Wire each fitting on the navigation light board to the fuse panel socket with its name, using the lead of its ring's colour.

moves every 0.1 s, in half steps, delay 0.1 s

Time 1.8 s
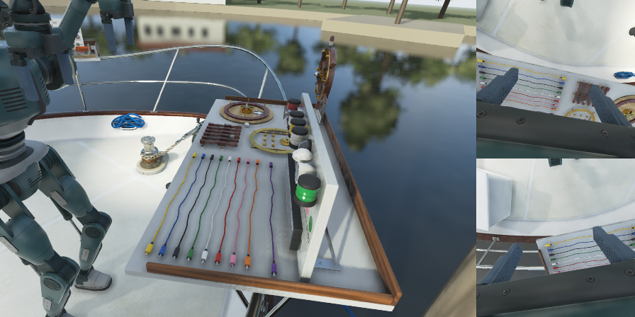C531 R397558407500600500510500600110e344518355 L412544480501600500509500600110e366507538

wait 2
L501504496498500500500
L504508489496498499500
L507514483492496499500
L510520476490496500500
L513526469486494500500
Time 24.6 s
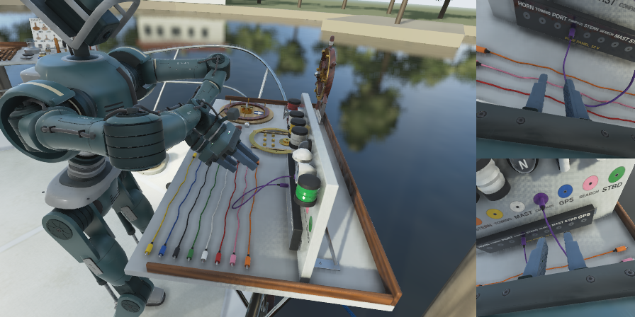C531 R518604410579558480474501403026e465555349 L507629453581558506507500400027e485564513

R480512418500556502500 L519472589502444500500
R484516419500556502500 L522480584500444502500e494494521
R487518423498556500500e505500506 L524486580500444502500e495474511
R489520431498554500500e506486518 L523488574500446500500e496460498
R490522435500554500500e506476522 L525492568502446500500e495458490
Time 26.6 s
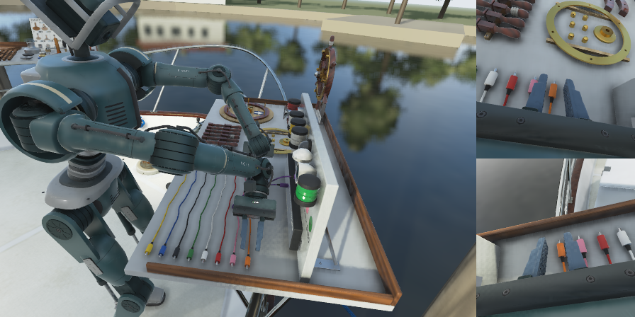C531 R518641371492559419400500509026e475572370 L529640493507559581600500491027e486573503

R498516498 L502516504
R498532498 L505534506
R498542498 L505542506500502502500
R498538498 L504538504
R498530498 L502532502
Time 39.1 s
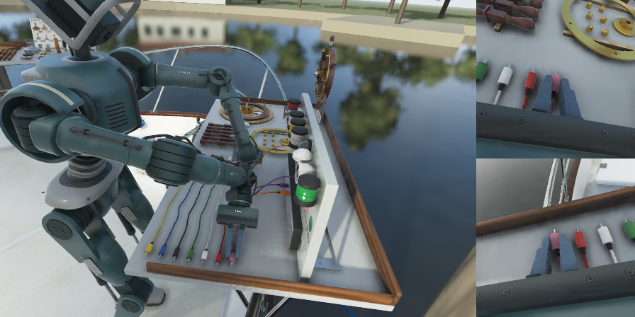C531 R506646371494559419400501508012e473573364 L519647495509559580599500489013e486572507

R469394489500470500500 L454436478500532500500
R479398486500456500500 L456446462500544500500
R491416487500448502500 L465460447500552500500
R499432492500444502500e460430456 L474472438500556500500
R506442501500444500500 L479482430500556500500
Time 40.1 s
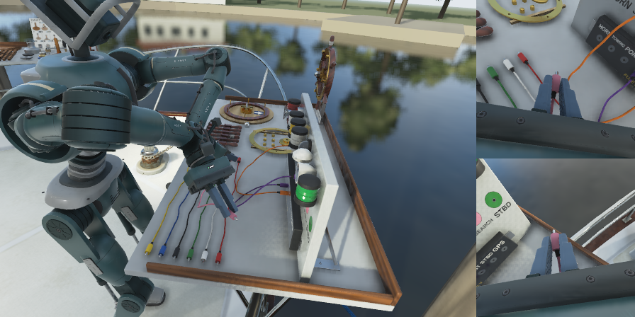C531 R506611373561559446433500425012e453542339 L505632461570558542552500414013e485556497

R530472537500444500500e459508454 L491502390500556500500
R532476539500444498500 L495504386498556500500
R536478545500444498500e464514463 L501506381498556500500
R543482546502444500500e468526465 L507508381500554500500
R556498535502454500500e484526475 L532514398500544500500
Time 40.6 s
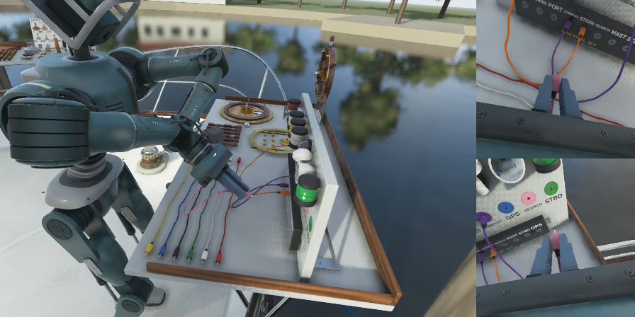C531 R515604384579559483478500402012e444546329 L504633431581558503504501400013e483555483

R570516513500474500500 L576520434498528500500
R578532501500490500500 L612524469498512500500
R582538496 L627526486
R570534493 L613522489e509542515
R549524491500500500500 L582514496e507538515
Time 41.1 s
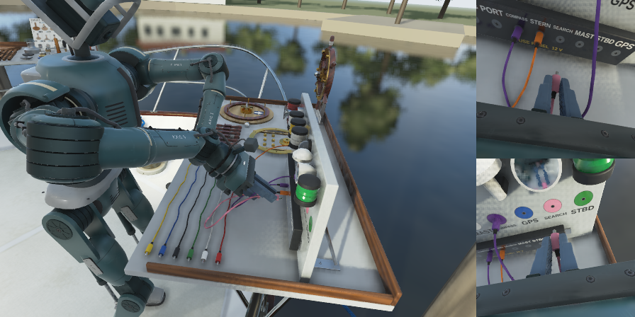C531 R534611386581558493491501400012e450551332 L530638420581558492490501400013e484561484

R528514495 L551508503e505526510
R510506499
L506502501
hold
hold
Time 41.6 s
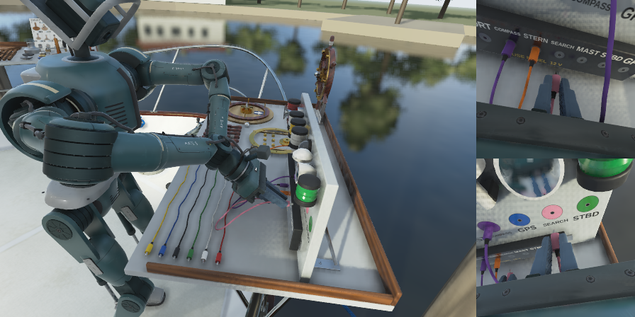C531 R538613385581558493491501400012e451552333 L536640420581558493491500400013e484565486

hold
R512500499 L512498499
R526500496 L524498498
R532500495 L532500497
R530500497 L530502497
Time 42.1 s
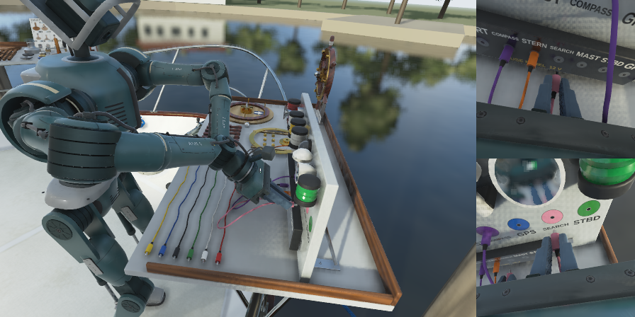C531 R542613384581559493491501400012e453552334 L540639420581558493491500400013e484566485

R526498498 L526500498
R524498498 L522500498
R522500498 L522500498
R522500498 L522500498e502516500
R524500498 L524500498e502520504
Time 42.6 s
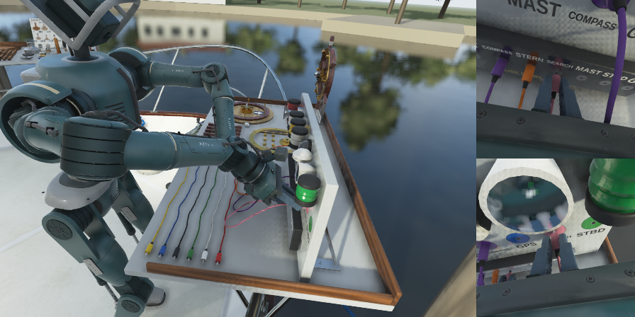C531 R548613384581559493491501400012e455552337 L546639419581558493491500400013e484568485

R528500497 L528500497e501518506
R532500497 L532500497
R532500495 L530500497
R532500495
R528500495
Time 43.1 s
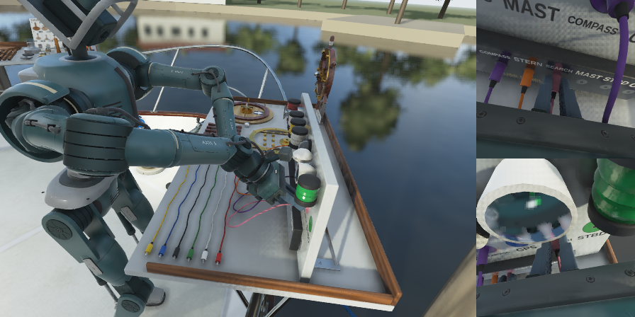C531 R549613384580560493491501400012e457553338 L547639419580559493491501400013e484571485

R520500498 L520500498
R508500499 L508498499
R502500500 L502498500
R498500500 L498498500
R498500500 L498498500
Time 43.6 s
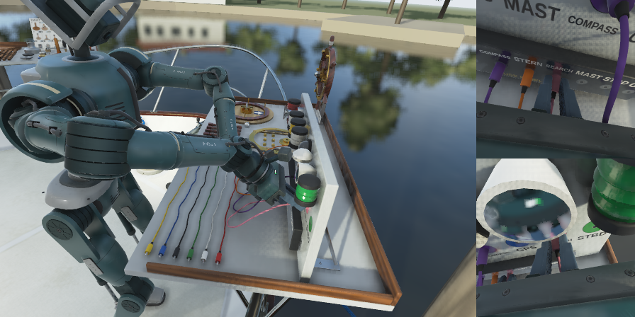C531 R549613384581559493491501400012e456553337 L547640419581559493491500400013e485570486

hold
hold
hold
R498500500500500500514 L498498500500500500514
hold
hold
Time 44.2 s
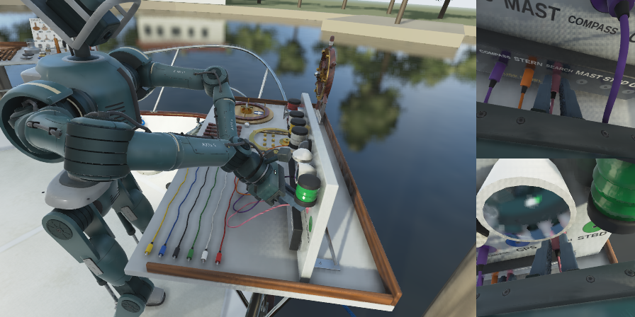C531 R549613384581558493491501400020e456553337 L547639419581558493491500400023e485570486

hold
R498498500 L496502502
R486494501 L480498504
R470490503 L456494504
R444484505e476482482 L422488507
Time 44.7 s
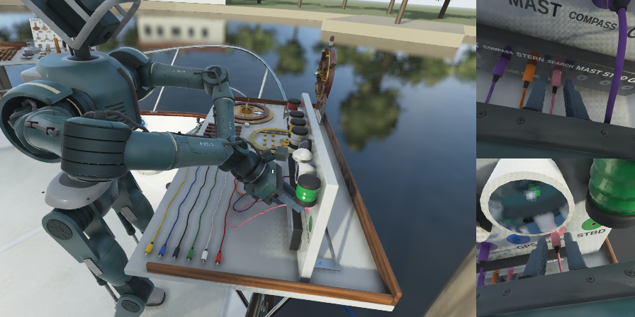C531 R546612384581558493491501400026e454552335 L542639420581558492491500400027e485569487

R425478509 L394484510
R415474510 L381482511
R414476508 L379482514e498476498
R416476506500504502500 L383480519500496500500e497482492
R418480502500510502500 L394478530500492500500e497486490
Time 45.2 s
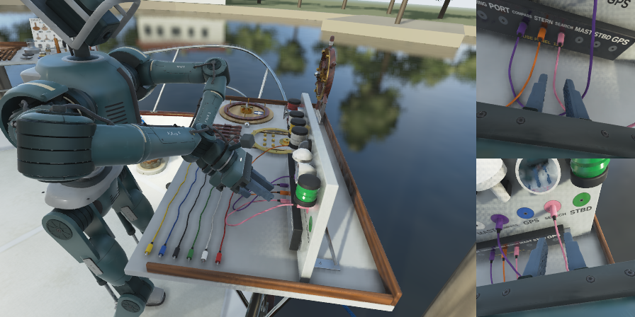C531 R524606386581558492490501400026e445548328 L513634423581558493491500400027e485563489

R428490487500526500500 L430478563502474500500e501490506
R445504469500542500500 L469480595502456500500e502494520
R458514460500550502500 L495484611500448502500
R464516459498554502500 L501486614500446502500
R464520463498556500500 L503490610502444500500e501484532
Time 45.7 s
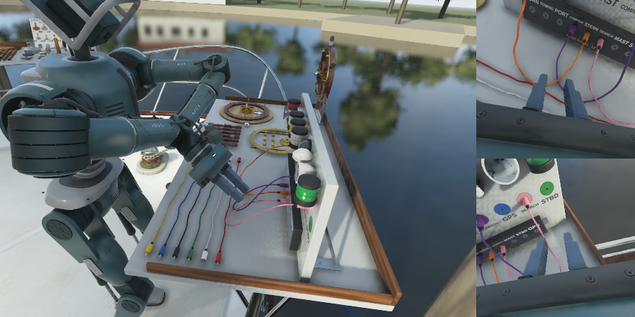C531 R510606378573559465456501410026e447547331 L503629446578559521526500404027e485562496

R469522467498554500500 L504492604502446500500e496466522
R471524469500554500500 L508494602502444500500e497464526
R473524472500552500500 L507498596500446502500e495472527
R474528480500552500500 L507500590500446502500e495476527
R474532484500554502500e538512543 L506500584502446500500e497492532
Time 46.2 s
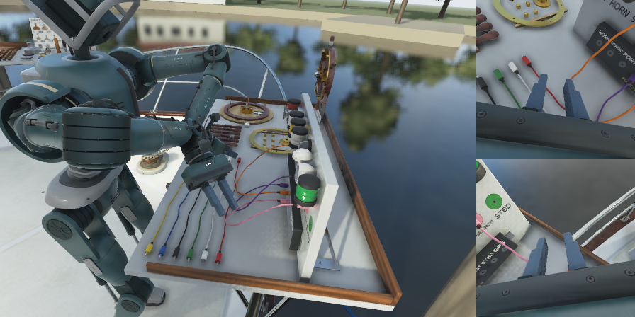C531 R502613371548559435419501441026e457551340 L504628472559559556569500427027e484554503

R477536492500554502500e539498554 L507502578502446500500e501508536
R480540498498552500500e538498559 L509510571500446500500e501516536
R480548506498552500500e538514557 L510516563500446500500
R483556512500552500500e535522555 L509520553500448500500
R487574515502550500500e538546557 L510534545500452500500
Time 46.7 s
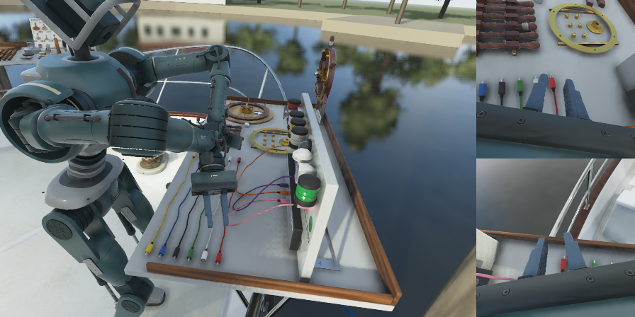C531 R497625371511558420401500487026e467553355 L506631490525559577595500469027e484558511

R494586519500544500500e533564547 L512546537500458500500
R497578514500528502500 L510546521500472500500
R501556508500512500500 L507536507500486500500
R500530502 L502520500
R500510500502500500500
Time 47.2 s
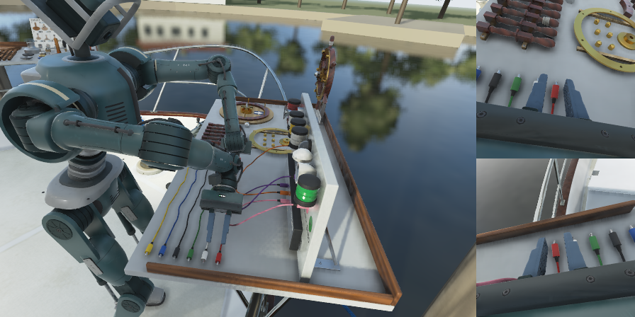C531 R496641374492558419400500509026e473566363 L508641495507559580600500491027e485566511

hold
hold
R506518495 L504516504
R511534491500498500500 L511534505
R511542491 L511542505
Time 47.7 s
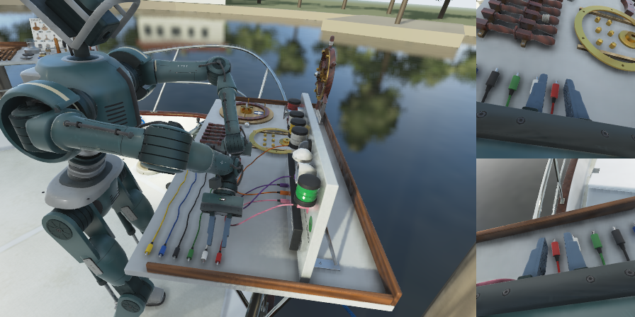C531 R497645373493559420400500509026e473568363 L509644496507559580600500491027e486569510

R509536493 L508538503500500500500
R504530496 L504530502
R502522498 L502524502500500500500
R500518500 L500516500
R500512500 L500512500
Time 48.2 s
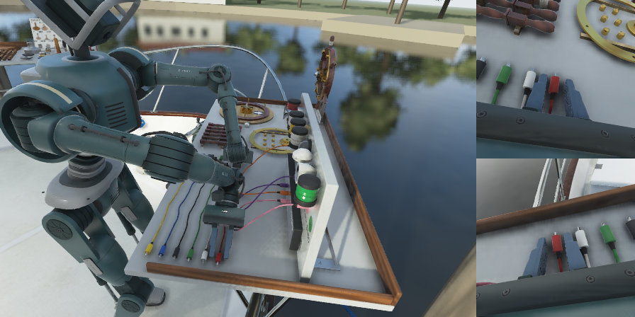C531 R498652372493559419400500509026e473573364 L511652497507559581600500491027e486574509

R500506500
hold
hold
R500504500500500500474 L500502500500500500473
hold
hold
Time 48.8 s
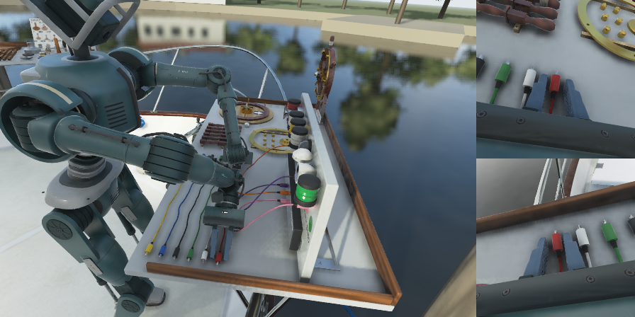C531 R499653372494558419400501509017e473574365 L511652496508559581600499491019e486574508

hold
hold
hold
R496494500 L498490502
R494476501 L496468502
R491454507500492500500 L495434507500506500500
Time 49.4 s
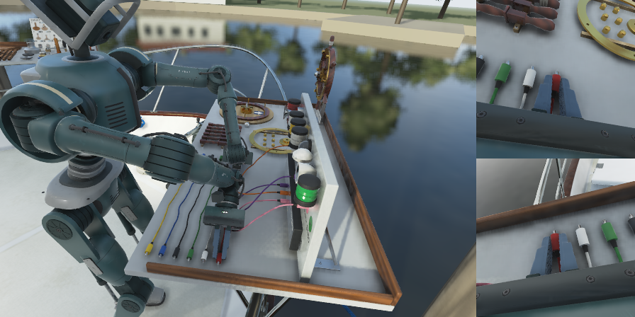C531 R498652372493559419400500508012e473572364 L510651497508559581600500491013e486573509

R484440520500480500500e497448494 L490404517500520500500e490420543
R482442538500466500500 L493394527500534500500e481404556
R487452557500454500500 L503400534500546500500
R495466571500448500500 L513416531500552500500
R501474578500446500500 L518432522500554500500
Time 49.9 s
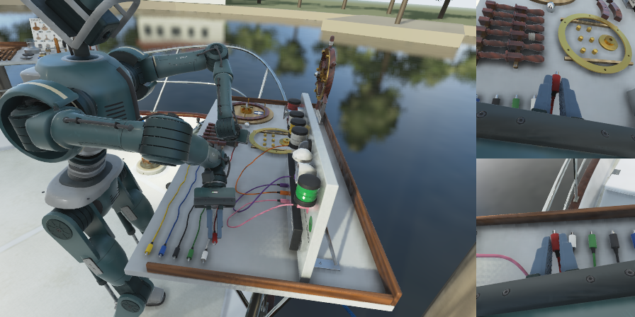C531 R495638382517559421402501480012e473561367 L510626503530559575593499464013e480551525

R506482586500446500500 L521444514502556500500
R511486593500444500500 L523452506502556500500
R514490603500444500500e506480566 L524456498500556500500
R516492609500444500500 L525460492500556500500e449494579
R519496615500444500500 L527464483500558498500e450524585
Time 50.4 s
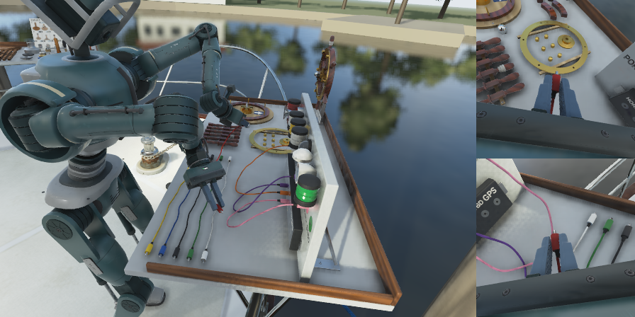C531 R496634406553558439424500435012e475556382 L515612505563559551563500422013e467542542

R521498618500444500500 L528468479500556498500e450538583
R524498620502446500500 L530472475500556498500e449544575
R526500622502446500500 L531474471500556500500e450542565
R530502620500446500500 L533478471500554500500
R536506619500446500500e502522522 L539484468500552500500
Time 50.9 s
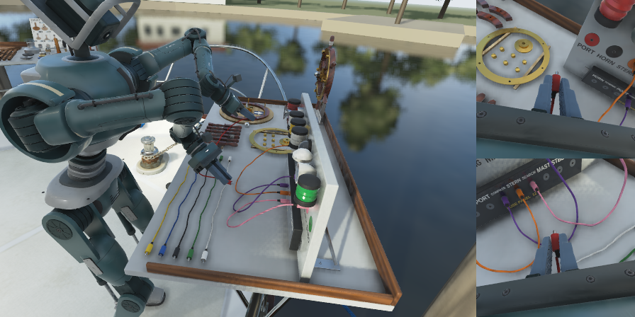C531 R502634438576558472465500406012e474555397 L523605498580558514517500401013e454551560

R557510595502458500500e508538497 L549498471500542498500
R591518550502476500500e510548479 L566518478500526498500
R618522511502490500500e509544471 L579532484
R629526488500496500500e506536481 L581538488
R613522483 L567534492500500500500
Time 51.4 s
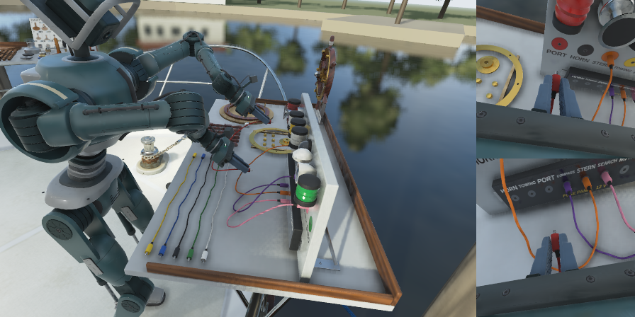C531 R523637455581559493491500400012e476565395 L540607493581558493491500400013e459553557

R583516486 L550526495
R547508489 L528514497
R521504492 L510504499
hold
L500500500
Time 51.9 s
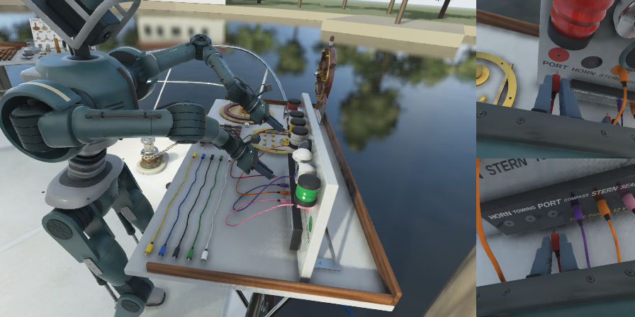C531 R538640453581558493492500400012e476568395 L549612492581558493491500400013e463554553

hold
hold
hold
R512500499 L512500499500500502500
R524500498502502502500e502516496 L524500500
R528502497e501522492 L530500499
